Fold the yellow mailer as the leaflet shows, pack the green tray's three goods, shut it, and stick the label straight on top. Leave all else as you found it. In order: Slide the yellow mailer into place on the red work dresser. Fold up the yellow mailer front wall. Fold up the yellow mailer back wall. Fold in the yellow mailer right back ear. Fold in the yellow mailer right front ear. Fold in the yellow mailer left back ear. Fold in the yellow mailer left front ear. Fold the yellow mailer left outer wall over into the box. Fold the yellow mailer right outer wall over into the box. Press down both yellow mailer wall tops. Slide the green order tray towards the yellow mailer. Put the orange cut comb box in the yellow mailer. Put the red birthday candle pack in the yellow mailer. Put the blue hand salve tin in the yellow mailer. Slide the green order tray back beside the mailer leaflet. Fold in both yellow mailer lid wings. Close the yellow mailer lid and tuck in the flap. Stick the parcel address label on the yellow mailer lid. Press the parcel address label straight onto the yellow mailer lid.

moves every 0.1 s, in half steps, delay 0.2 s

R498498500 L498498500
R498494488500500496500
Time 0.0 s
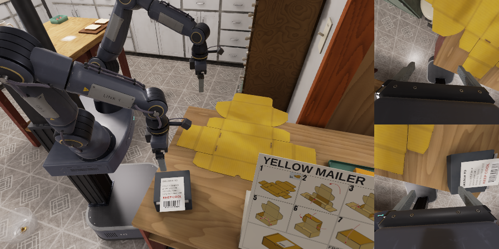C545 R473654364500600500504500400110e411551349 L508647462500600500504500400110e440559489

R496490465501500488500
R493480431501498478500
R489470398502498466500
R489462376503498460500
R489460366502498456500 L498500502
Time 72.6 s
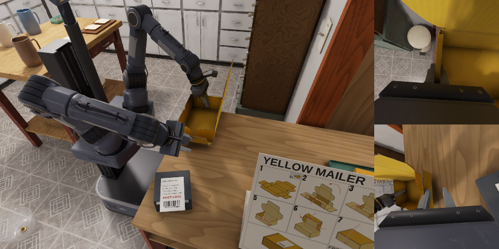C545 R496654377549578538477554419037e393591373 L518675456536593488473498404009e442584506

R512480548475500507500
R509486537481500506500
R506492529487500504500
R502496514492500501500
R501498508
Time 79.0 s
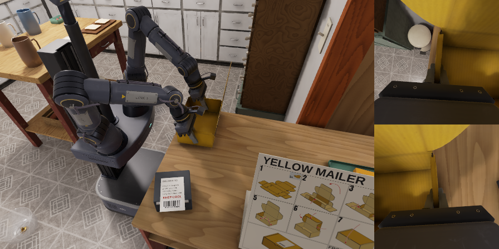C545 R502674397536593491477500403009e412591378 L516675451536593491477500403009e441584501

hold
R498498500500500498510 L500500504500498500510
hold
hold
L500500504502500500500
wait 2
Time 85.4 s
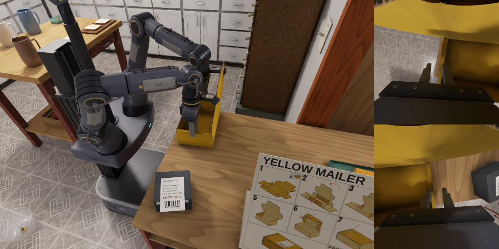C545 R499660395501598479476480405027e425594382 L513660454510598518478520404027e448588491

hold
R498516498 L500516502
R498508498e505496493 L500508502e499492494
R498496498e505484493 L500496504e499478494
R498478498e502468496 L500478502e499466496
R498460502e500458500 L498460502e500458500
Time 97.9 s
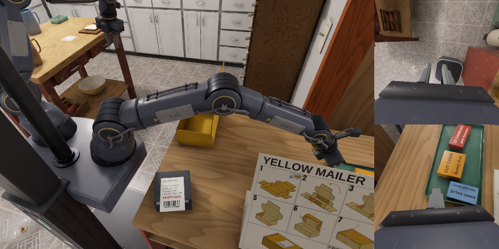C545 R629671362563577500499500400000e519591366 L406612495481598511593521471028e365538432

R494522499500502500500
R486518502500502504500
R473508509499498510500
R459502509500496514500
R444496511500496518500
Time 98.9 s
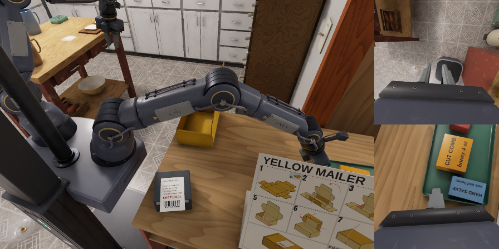C545 R614678366547588501503500400000e519588367 L406612495481598511593521471028e365538432

R426500515498490518500
R423500517498488516500
R419500518498486516500
R419500516496488514500
R419500516496488514500
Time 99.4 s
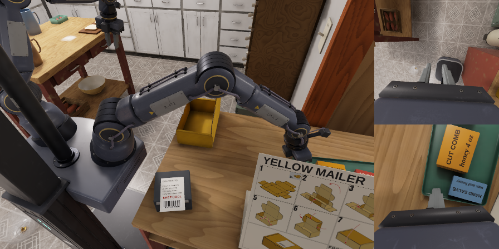C545 R595678370532595503512499401000e514577367 L406612495481598511593521471028e365538432

R419500516496486514500
R419500516496486516500
R422500514496488514500
R419500516498488514500
R417500516498486514500
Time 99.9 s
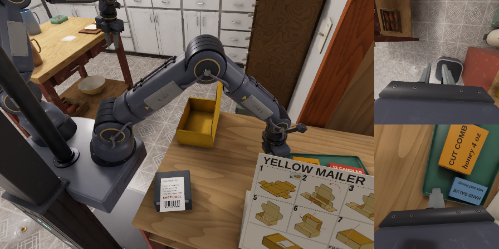C545 R575679374520598503524498403000e508567368 L406612495481598511593521471028e365538432

R421500516496486514500
R419500516496486514500
R421500516496488514500
R423502517496488514500
R440500513497490512500
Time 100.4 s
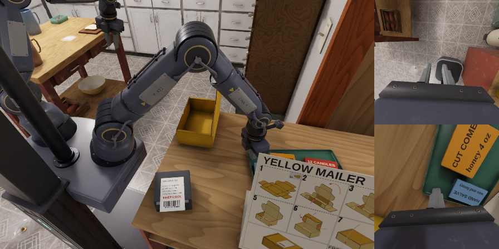C545 R554679378508600502536499407000e502559370 L406612495481598511593521471028e365538432

R459498507499494508500
R484488502
R502478500500502502500
R518462498500506500500
R525450497500510500500
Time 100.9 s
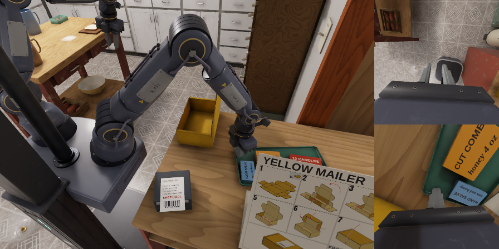C545 R544678381501600500541500409000e499556371 L406612495481598511593521471028e365538432

R523454497500510500500
R514470498
R506484499
hold
hold
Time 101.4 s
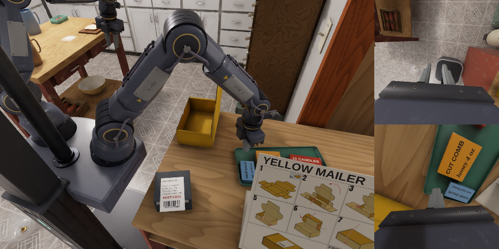C545 R549669381500600500536500407000e496553370 L406612495481598511593521471028e365538432

hold
hold
hold
R498500498
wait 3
R513482492500512498540
R532466486500524498540
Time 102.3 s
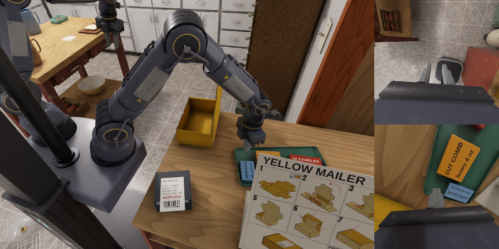C545 R549669381500600500536500407000e496553370 L406612495481598511593521471028e365538432

R562452475502540500540
R578452470502552500540
R578462470500552500540e531530498
R559480477500540500540e530532500
R534490484500524500540
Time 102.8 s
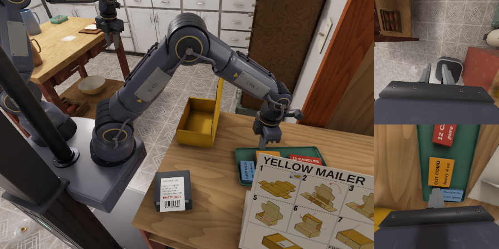C545 R563660375501600501505500400000e498555370 L406612495481598511593521471028e365538432

R511496495500508500540
R498498498500500500540
R496498500500498498540
R498498500500500498539
hold
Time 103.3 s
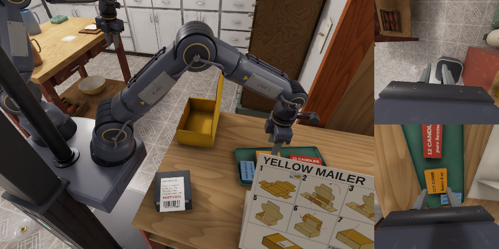C545 R570658373500600500490500400055e502559370 L406612495481598511593521471028e365538432

hold
R498512498500500500509
R498528498
R500550498
R500562498
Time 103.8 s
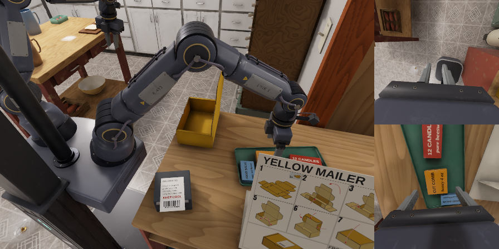C545 R570660373500600500490500400096e502559370 L406612495481598511593521471028e365538432

R500558498500500502500
R498548498
R498538500
R498534500
R498524498
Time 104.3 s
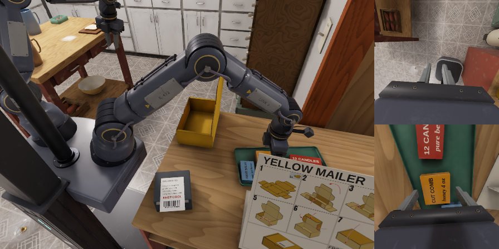C545 R570674373499600500490500400096e508567371 L406612495481598511593521471028e365538432

R498516498
R498506500
R498500500
hold
R498498498500500498466
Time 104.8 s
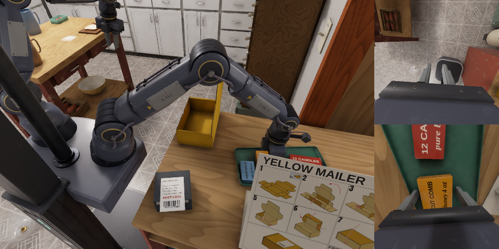C545 R570679373499600500490500400096e510570372 L406612495481598511593521471028e365538432

hold
hold
hold
hold
hold
hold
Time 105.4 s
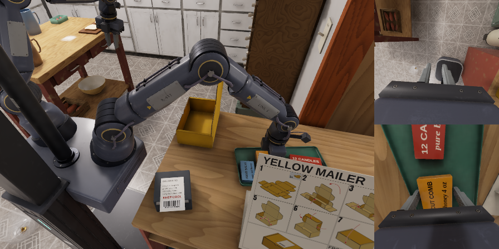C545 R571679373500600500490500400078e510570372 L406612495481598511593521471028e365538432

hold
R496482500
R496464500
R496436500
R492416499
R478402495
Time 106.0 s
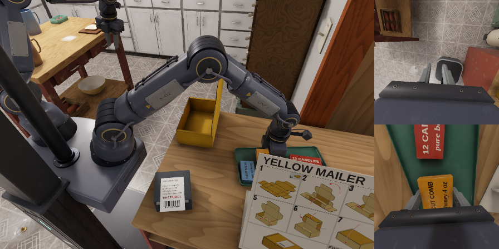C545 R570675373500600500490500400075e509568372 L406612495481598511593521471028e365538432

R461400491
R441400487
R425400485500502502500
R413402483
R407404486500504502500
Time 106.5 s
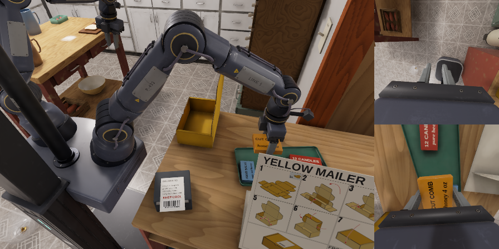C545 R561650371500600500490500401075e496553369 L406612495481598511593521471028e365538432

R401410490
R398418497500502500500
R395426505500502500500
R388430512500504502500
R385444520500504502500
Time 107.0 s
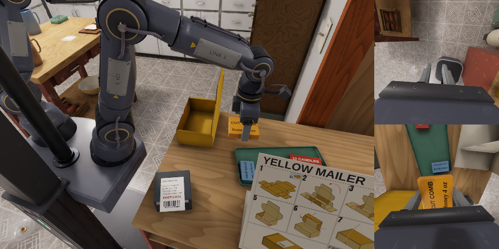C545 R537627369501600500487500401075e469536361 L406612495481598511593521471028e365538432

R386462528500504502500e398494463
R386484540e411500471
R391504551500504502500
R407524563
R426540573500504500500
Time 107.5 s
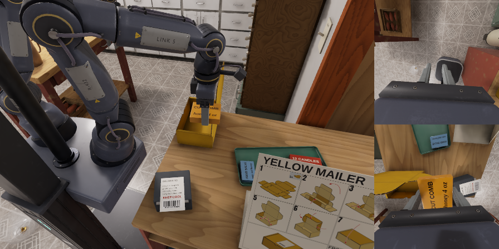C545 R507618376500600500484500401075e441533350 L406612495481598511593521471028e365538432

R461550586
R492556596502504502500
R517562605
R529564606502504500500
R533564609
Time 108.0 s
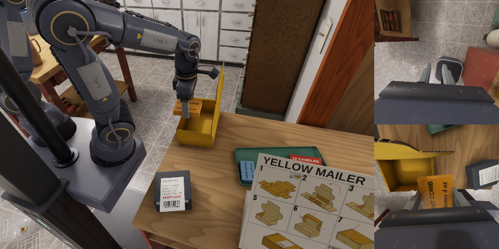C545 R496630398499600499481499402075e444533350 L406612495482598511593521471028e365538432

R534564611502502498500
R534566611502504498500
R531560603
R524550584
R515532554502502500500
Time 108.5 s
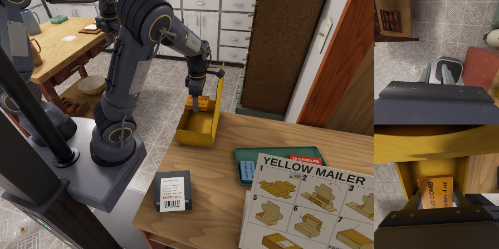C545 R505647425500600499478499403075e477540366 L406612495482598511593521471028e365538432

R507514527
hold
hold
R498498500
hold
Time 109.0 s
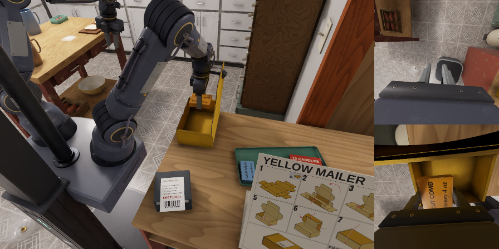C545 R508653435499600500477499403075e488547377 L406612495481598511593521471028e365538432

hold
R500534496500500498500
R503570494
R505592495e544542534
R504588497502500498500e542544534
R502576496e534540531
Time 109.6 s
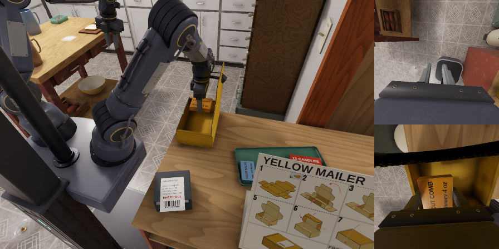C545 R509661435500600500477500403075e491549380 L406612495481598511593521471028e365538432

R500556498
R500530498
R498516498
hold
hold
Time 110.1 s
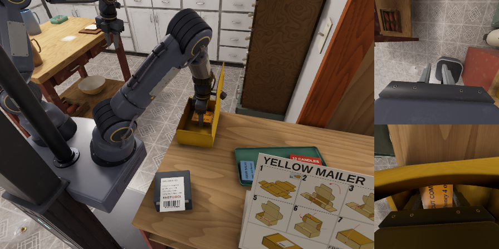C545 R510679435500600500477501403075e499558387 L406612495481598511593521471028e365538432

hold
R498498500
R498498500500500500510
R498498498500500500508
R498498498
hold
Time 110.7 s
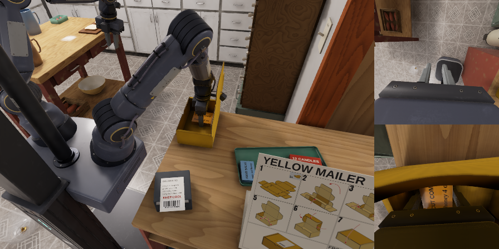C545 R510680435500600500477501403076e499559387 L406612495481598511593521471028e365538432

R498496500
R496478500
R496456500
R492424499
R490400499
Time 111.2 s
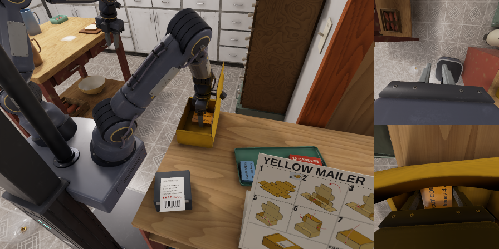C545 R510677435501600500477501403083e499558387 L406612495481598511593521471028e365538432

R489388495
R486390486500500500493
R479404459498500500500
R472420430
R468430405498500498500
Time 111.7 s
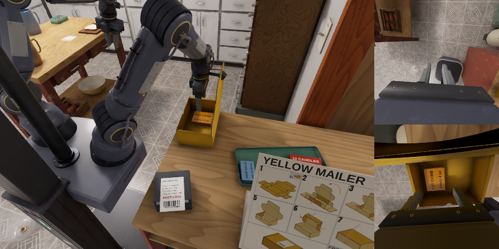C545 R508651433501600501477501403083e486546375 L406612495481598511593521471028e365538432

R463438393
R460442386498500498500
R460442384499500496500
R466444389e364490447
R473444390498500498500
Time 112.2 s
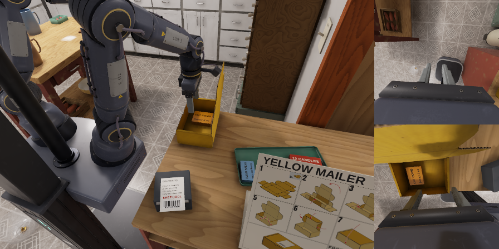C545 R499634407503600500477501403076e460534356 L406612495481598511593521471028e365538432

R499448397
R528452407498498498500
R565460419
R591470431497500496500
R608490443
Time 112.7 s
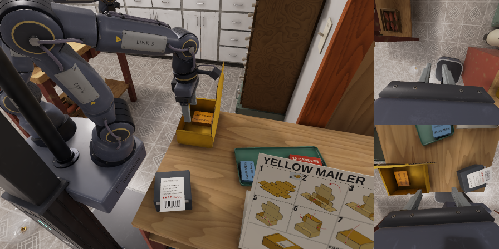C545 R499620381506600500478502402076e432534346 L406612495481598511593521471028e365538432

R613510454497500496500
R615534464
R616550474499500496500
R617560482499500496500
R621562487499500494500
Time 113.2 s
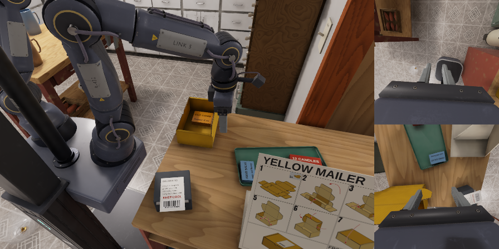C545 R527622369508600499478501402076e449533353 L406612495482598511593521471028e365538432

R620560493499500494500
R619558499499500494500
R617558503499500494500
R618558505
R622558507499500494500
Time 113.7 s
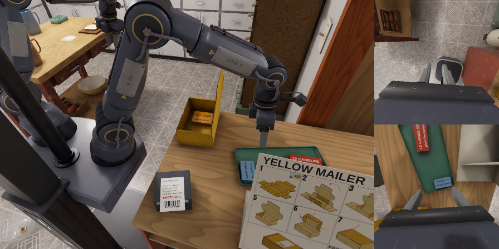C545 R558637368511599498478501402076e479541365 L406612495482598511593521471028e365538432

R620558509
R618558509499498494500
R614556508
R588544505
R558530503500500496500
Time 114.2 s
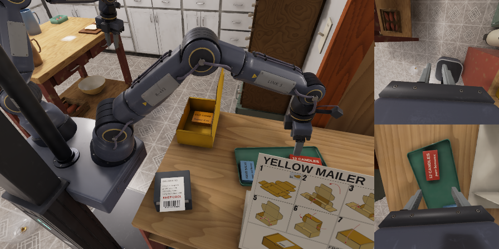C545 R589652370514599497479500402076e505563372 L406612495482598511593521471028e365538432

R528512501
hold
hold
R498500500
hold
